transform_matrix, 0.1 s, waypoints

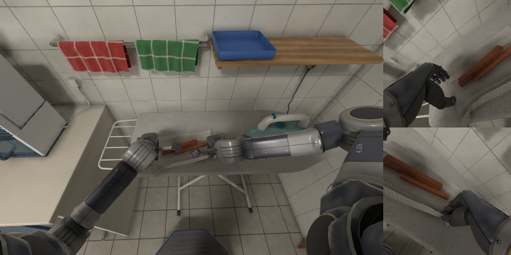R 446 -113 904, 0 1 -100, 100 8 0, 0, tips 13 40 125, 21 50 126, 3 49 126, -13 47 122, -28 49 110. L 454 121 941, 10 2 -99, -99 -12 -10, 51, tips 15 -14 124, 21 -79 125, 4 -79 125, -13 -80 121, -28 -82 109. Base. Camera 110 -5 1494, 64 -4 -77, -7 -100 0
right matrix: -0.075 0.997 -0.003 0.446 0.997 0.075 0.006 -0.113 0.007 -0.003 -1.000 0.904; gripper: 0.000; thumb: 0.013 0.040 0.125; index: 0.021 0.050 0.126; middle: 0.003 0.049 0.126; ring: -0.013 0.047 0.122; little: -0.028 0.049 0.110
left matrix: 0.125 -0.987 0.101 0.454 -0.992 -0.124 0.017 0.121 -0.004 -0.103 -0.995 0.941; gripper: 0.051; thumb: 0.015 -0.014 0.124; index: 0.021 -0.079 0.125; middle: 0.004 -0.079 0.125; ring: -0.013 -0.080 0.121; little: -0.028 -0.082 0.109
base: 0.000 0.000 0.000

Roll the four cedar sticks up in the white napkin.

right matrix: -0.079 0.997 -0.003 0.445 0.997 0.079 0.006 -0.114 0.006 -0.002 -1.000 0.904; thumb: 0.018 0.070 0.111; index: 0.019 0.033 0.118; middle: 0.004 0.041 0.121; little: -0.028 0.050 0.110
left matrix: 0.115 -0.989 0.097 0.457 -0.993 -0.115 0.013 0.122 -0.002 -0.098 -0.995 0.940; gripper: 0.050; thumb: 0.014 -0.013 0.124; ring: -0.013 -0.079 0.122
base: 0.000 -0.001 -0.001
